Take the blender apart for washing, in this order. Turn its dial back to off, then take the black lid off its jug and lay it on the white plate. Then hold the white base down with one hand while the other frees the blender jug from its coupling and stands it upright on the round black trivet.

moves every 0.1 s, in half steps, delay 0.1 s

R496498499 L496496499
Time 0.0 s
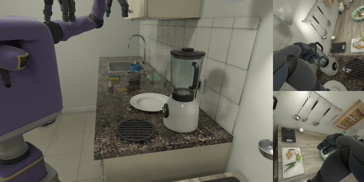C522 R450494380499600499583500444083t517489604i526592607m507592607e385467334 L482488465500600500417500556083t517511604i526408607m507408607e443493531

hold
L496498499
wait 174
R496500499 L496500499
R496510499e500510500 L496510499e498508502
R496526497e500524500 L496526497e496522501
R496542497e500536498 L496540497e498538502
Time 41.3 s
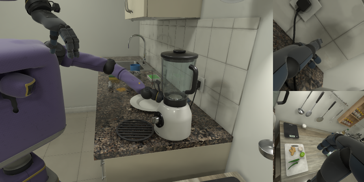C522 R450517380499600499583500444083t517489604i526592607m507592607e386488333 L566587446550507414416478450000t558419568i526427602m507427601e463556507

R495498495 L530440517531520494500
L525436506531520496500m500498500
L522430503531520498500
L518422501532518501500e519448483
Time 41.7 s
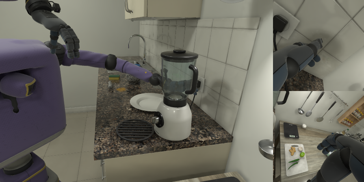C522 R450517380499600499583500444083t517489604i526592607m507592607e386488333 L572575450537526411409491460000t559419568i526422602m507422602e467547505

L514418500534514501500e519448481
L509416495536512503500
L503410492536512505500
L498406488536510505500
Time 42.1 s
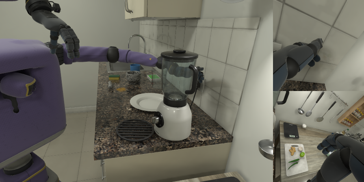C522 R450517380499600499583500444083t517489604i526592607m507592607e386488333 L576558450526549417405498469000t559419568i526422602m507422602e470535501

L490404486536508505500
L482402483537506508500
L474400482537504508500
L465400477537504508500
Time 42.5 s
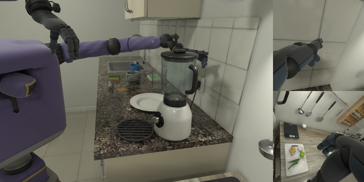C522 R450517380499600499583500444083t517489604i526592607m507592607e386488333 L574539448519571432404501474000t559419568i526422602m507422602e472522495

L457404475537504508500
L450410470537502508500
L442416465537502508500
L439428459537502508500
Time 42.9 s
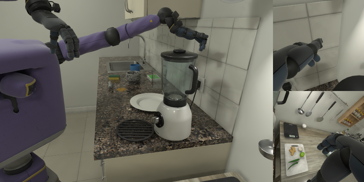C522 R450517380499600499583500444083t517489604i526592607m507592607e386488333 L565519443514588454403502475000t559419568i526422602m507422602e472509487

L436440454537502508500
L435456448537504508500e487450450
L435472444535506507500
L438490440535506507500
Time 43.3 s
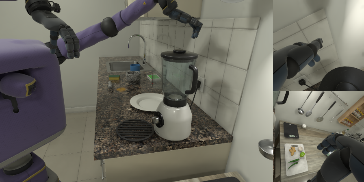C522 R450517380499600499583500444083t517489604i526592607m507592607e386488333 L552508434508598480402503478000t559419568i526422602m507422602e470498477

L441508437535508507500
L458510453525506506500
L481504479
hold
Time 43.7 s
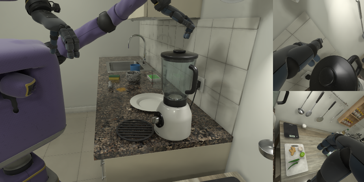C522 R450517379499600499583500444083t517489604i526592607m507592607e386488333 L543509423503600500402503483000t559419568i526422602m507422602e469495470

L495496503500500500500
hold
Lt505506504i500499501m500499501
Lt510527518i500495503m500495503
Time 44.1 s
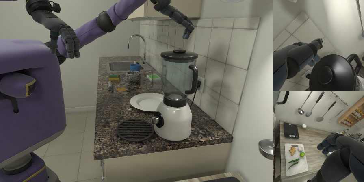C522 R450517380499600499583500444083t517489604i526592607m507592607e386488333 L543509424502600501402503483000t559419568i526422602m507422602e469495470

L496498499t499554533i500491504m500490504
L496498499t469574534i500489504m500490504
Lt454565522i500491502
Lt459542508i500495501m500495501
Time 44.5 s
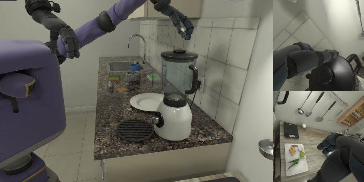C522 R450517380499600499583500444083t517489604i526592607m507592607e386488333 L543509424502600500402503483050t553477603i526412606m507412606e469495470

Lt477524498
hold
Lt494502499i500503500m500503500
L509514507t496496500i500505500m500505500
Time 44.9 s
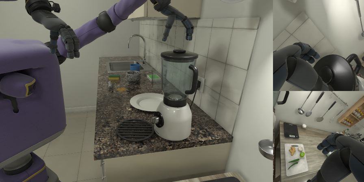C522 R450517380499600499583500444083t517489604i526592607m507592607e386488333 L543509423502600500402502483083t521510605i526408606m507408606e469495470

L526536518i500505500m500505500
L528546518t498494500i500505500m500505500
L515540510t499496500i500505500m500505500
L501532504t500495501m500502500
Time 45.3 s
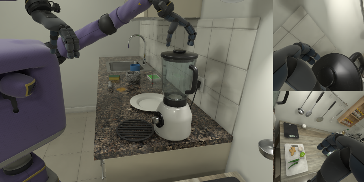C522 R450517380499600499583500444083t517489604i526592607m507592607e386488333 L548517426502600500402502483073t517503605i526414606m507414606e471500472

L496528501t500499500i500503500m500503500
L494518499
L496506499
R498498500
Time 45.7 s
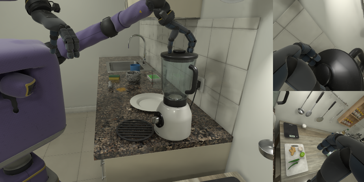C522 R450517380499600499583500444083t517489604i526592607m507592607e386488333 L548522427503600500402502483068t517501605i526417606m507417606e472502474

Lt499501500
Lt499496500i500503500m500503500
L496502499t500486500i500512500m500512500
L496498499i500512500m500512500
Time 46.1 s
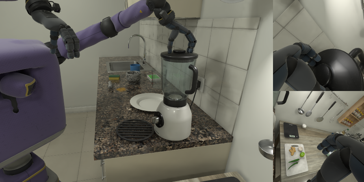C522 R450517380499600499583500444083t517489604i526592607m507592607e386488333 L548522427502600500402502483066t517501605i526419606m507419606e472501474

Lt500486500i500512500m500512500
L498498500t500487500i500512500m500512500
Lt500498500i500507500m500503500
Lt501485499i500508498m500504499
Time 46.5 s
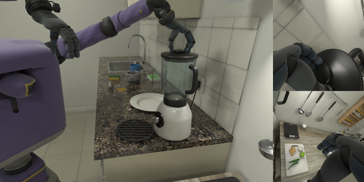C522 R450517380499600499583500444083t517489604i526592607m507592607e386488333 L548521427502600500402502483045t517492605i526431607m507431607e472501474

Lt502471495i500516495m500507498
Lt503462490i500522492m500511497
Lt503464491i500522493
Lt503463490i500524492m500514497
hold
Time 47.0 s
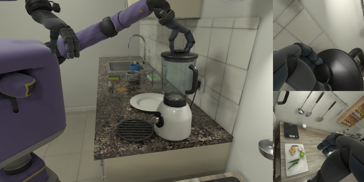C522 R450517380499600499583500444083t517489604i526592607m507592607e386488333 L548521427502600500402502483043t517490606i526432607m507432607e472501474

hold
L496468501
L493436509498502502500
L479424533487504508500
L464434563478506515500
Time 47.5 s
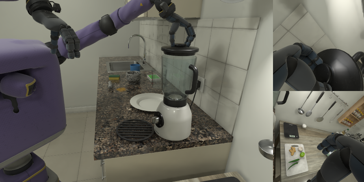C522 R450517379499600499583500444083t517489604i526592607m507592607e386488333 L547512430499600496401498484043t517490606i526432607m507432607e470498473

L457448589475508519500
L453466596475508521500
L458498595477506517500
L463530590484504512500
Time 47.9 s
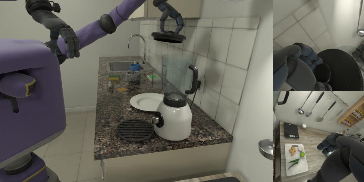C522 R450517380499600499583500444083t517489604i526592607m507592607e386488333 L538506449485596478402483491043t517490606i526432607m507432607e467500491

L471560575495502505500
L479580560502500498500
L487594549507498495500
L489596545509498493500
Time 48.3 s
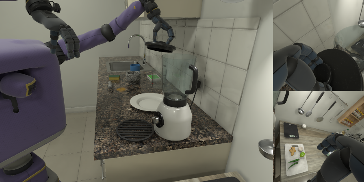C522 R450517380499600499583500444083t517489604i526592607m507592607e386488333 L533523463485596478402482491043t517490606i526432607m507432607e463513510

L490598543509498493500
L489598545509496493500
L489598545509496493500
L492596543509498493500
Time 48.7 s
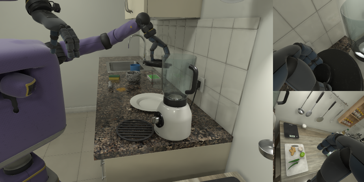C522 R450517380499600499583500444083t517489604i526592607m507592607e386488333 L532543472489598484401487489043t517490606i526432607m507432607e458522519

L492596543509498493500
L490598543509496493500
L490596543509496493500
L490596543509498493500
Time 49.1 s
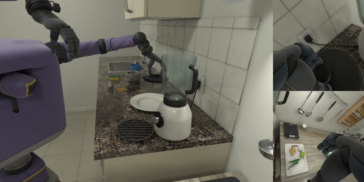C522 R450517380499600499583500444083t517489604i526592607m507592607e386488333 L531567483495599491401494486043t517490606i526432607m507432607e448532528

L489598545509498493500
Re502500502 L491598545509496491500e475522517
L492598543509496491500
L492588537507498493500
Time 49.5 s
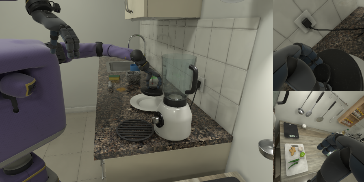C522 R450517380499600499583500444083t517489604i526592607m507592607e386488333 L529589492501600498401501483043t517490606i526432607m507432607e443537532

L492556525
L495514509
L496496499
hold
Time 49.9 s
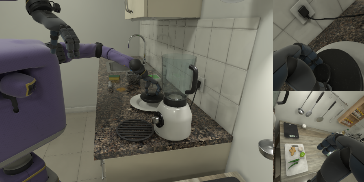C522 R450517380499600499583500444083t517489604i526592607m507592607e386488333 L529597496502600500401502483043t517490606i526432607m507432607e442537533

L496498499
L494518501
L492536503
L494536501500500498500
L496524499
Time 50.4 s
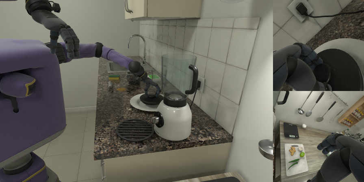C522 R450517380499600499583500444083t517489604i526592607m507592607e386488333 L528603496502600500401502483043t517490606i526432607m507432607e443537532

hold
hold
L498496502
hold
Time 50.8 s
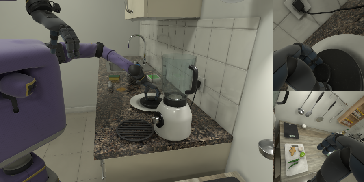C522 R450517380499600499583500444083t517489604i526592607m507592607e386488333 L528605496503600500401503483043t517490606i526432607m507432607e443537532

L496498499
L496500497
L496502497
L498500500
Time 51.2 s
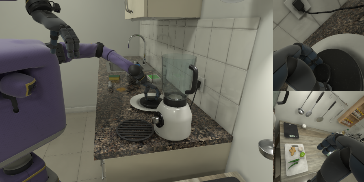C522 R450517380499600499583500444083t517489604i526592607m507592607e386488333 L528606496503600500401503483043t517490606i526432607m507432607e443537532

hold
hold
L496502499
L496506499
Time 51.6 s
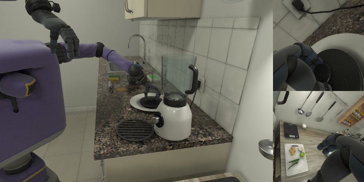C522 R450517380499600499583500444083t517489604i526592607m507592607e386488333 L528606496502600500401502483043t517490606i526432607m507432607e444537532

hold
hold
hold
L496502501t501481497i500513497m500507499
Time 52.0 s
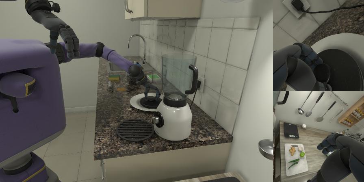C522 R450517380499600499583500444083t517489604i526592607m507592607e386488333 L528606496502600500401502483043t517490606i526432607m507431607e444537532

L496498501t500499500i500499500m500499500
Lt500502500i500498500m500498500
Lt500504500i500496500m500496500
Lt500510500i500490500m500490500
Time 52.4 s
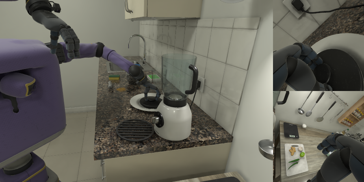C522 R450517380499600499583500444083t517489604i526592607m507592607e386488333 L528606496502600500401502483048t517492606i526429607m507429607e444537532

L496492499t500511500i500488500m500488500
L496462499t499510499i500494500m500494500
L499426496502500500500t499502500
L504406488504498503500t500498500i500502500m500502500
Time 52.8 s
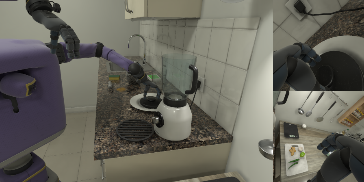C522 R450517380499600499583500444083t517489604i526592607m507592607e386488333 L528599496502600501401502483067t517503605i526420607m507420607e442537533

L507398479508498503500t500496500
L513396470509498505500
L515394464511498508500
L516394460511496510500
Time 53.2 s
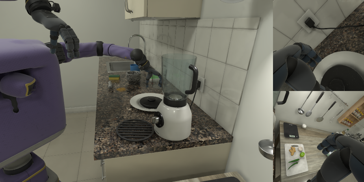C522 R450517380499600499583500444083t517489604i526592607m507592607e386488333 L531577490498600507402499481062t517499605i526421607m507421607e447533529

L514394458511496508500
L513396455511500506500
Re502500502 L509398453508504503500e542454452
L502402444504508499500
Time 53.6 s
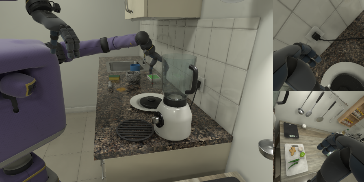C522 R450517380499600499583500444083t517489604i526592607m507592607e386488333 L534555481493599514402496481062t517499605i526421607m507421607e457526520

L495404437501512494500
L486414429497518492500
L483420425494524487500
L477428422490528484500
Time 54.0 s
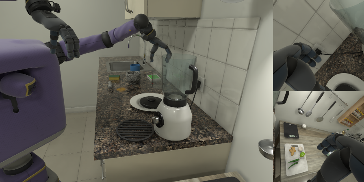C522 R450517380499600499583500444083t517489604i526592607m507592607e386488333 L534539468499599513400500491062t517499605i526421607m507421607e461520514

L471436419487530482500
L471440421487530482500
L473444423487530482500
L479454420488526484500
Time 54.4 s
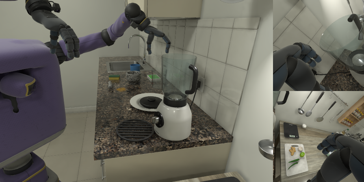C522 R450517380499600499583500444083t517489604i526592607m507592607e386488333 L529524449516599501402516515062t517499605i526421607m507421607e463515511

L492468420490520488500
L507488424493512493500e518480462
L518506436e518482458
L512508461
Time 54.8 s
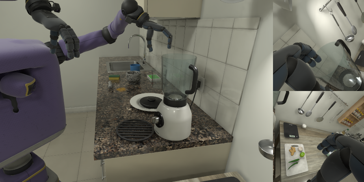C522 R450517380499600499583500444083t517489604i526592607m507592607e386488333 L530521434521598495405522524062t517499605i526421607m507421607e465513506

hold
hold
L496496501
hold
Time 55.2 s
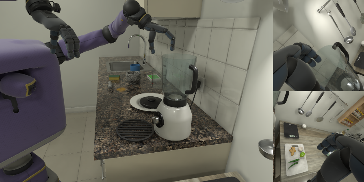C522 R450517380499600499583500444083t517489604i526592607m507592607e386488333 L531522431522597494405522524062t517499605i526421607m507421607e467511502

R496500497 L498496500
R496504497
R498510500e504516499 L496494499e503506494
R498514500e506522499 Le503512492
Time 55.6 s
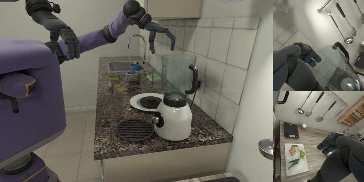C522 R450519380499600499583500444083t517489604i526592607m507592607e386489333 L532522431522597494405522524062t517499605i526421607m507421607e467512502

R496518499e504524499 Le503516492
R496518499e505522497 Le503514492
R496524499e507528497 Le505518491
R496528499e507532497 Le506520489
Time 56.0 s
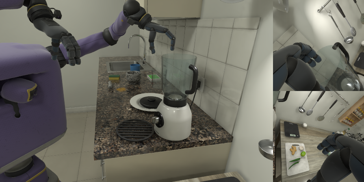C522 R450524380499600499583500444083t517489604i526592607m507592607e387494332 L532521431522597494405522524062t517499605i526421607m507421607e467515500

R496534497e507536495 Le506522489
R496534497e509538495 L496494499e506522487
R496536499e509540495 Le506524487
R496538499e511542496 Le506526485
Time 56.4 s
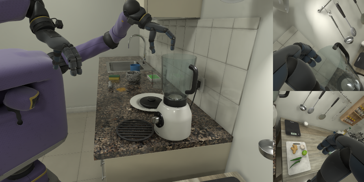C522 R450532379499600499583500444083t517489604i526592607m507592607e389502331 L532522431521598494405522524062t517499605i526421607m507421607e469520498

R496540499e511542494 Le509526483
R496540499e511542494 Le506524485
R496540499e511542494 Le507524483
R498542500e513544494 Le507524481
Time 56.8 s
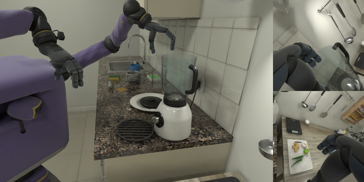C522 R450541379499600499583500444083t517489604i526592607m507592607e391511329 L532521431521598494405522524062t517499605i526421607m507421607e470525495

R498542500e513544494 Le507524481
R496542499e513544492 L496496499500502498500e507524481
R494540499e513544492 Le507524481
R496540499e513544494 Le507524479
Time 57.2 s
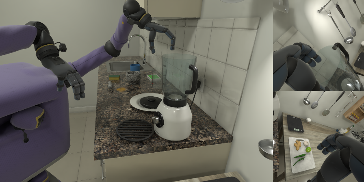C522 R450551379499600499583500444083t517489604i526592607m507592607e393520328 L532521431522597494406523524062t517499605i526421607m507421607e471531492

R496538499e513544494 Le508524475
R496534501e513542494 Le508524475
R496530501e513540496 Le508522475
R496528499e513536496 L496498499e505518479
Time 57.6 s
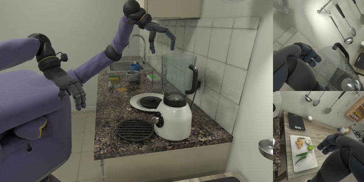C522 R450558379499600499583500444083t517489604i526592607m507592607e395527327 L532521431522597494406523524062t517499605i526421607m507421607e472534488

R496526499e511530496 Le505516481
R496520501e509526495 Le505512482
R496518501e509522495 Le504510484
R496514501e507518495 L496498499
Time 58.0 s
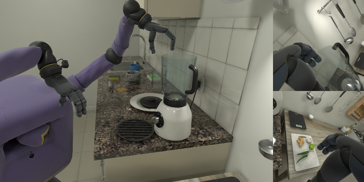C522 R450564380499600499583500444083t517489604i526592607m507592607e397534326 L532521431522597494406523524062t517499605i526421607m507421607e473538484

R496510499e507514497 L496500499
R496504499
R496500499
hold
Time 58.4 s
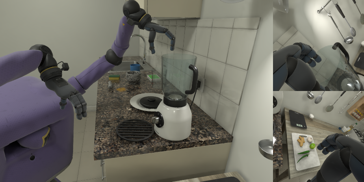C522 R450566380499600499583500444083t517489604i526592607m507592607e398535326 L531522431522597494406523524062t517499605i526421607m507421607e473539483

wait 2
Rt502501500i500501500m500501500
Rt523515502i500508498m500508498
R496498499t546541494i500521493m500521493
Rt549565478i500531484m500531484
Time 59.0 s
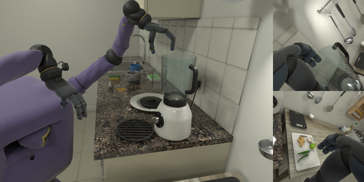C522 R450566380499600499583500444083t538502606i526600605m507600605e398535326 L531522431522597494406523524062t517499605i526421607m507421607e473539483

Rt524578462i500529481m500529481
Rt494565464
hold
Rt484517491i500503496m500503496
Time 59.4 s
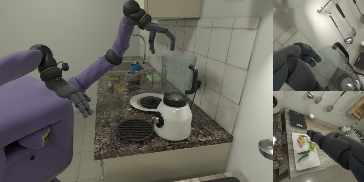C522 R450566380499600499583500444031t561581567i526628587m507628587e398535326 L532522431522597494406523524062t517499605i526421607m507421607e473539483

Rt490507498
R501500496502496500500t494503499
R516506484508484501500t497501499e490506474
R532510474514472502500t499501499e490520456
